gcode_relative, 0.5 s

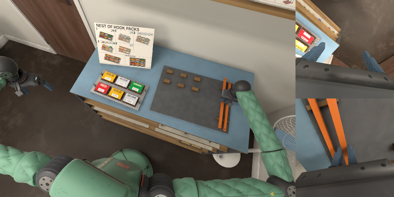R 661 -622 67, 0 0 -100, 13 99 0, 15. L 445 468 292, 0 0 -100, -34 94 0, 110. Base. Camera 214 -148 1000, 37 5 -93, 17 -99 2

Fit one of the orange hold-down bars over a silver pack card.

T1 G91 G1 X6.6 Y109.9 Z28.8 A0.3 B0.2 C12.5 S11.1
T2 G91 G1 X0.2 Y0.8 Z-0.5
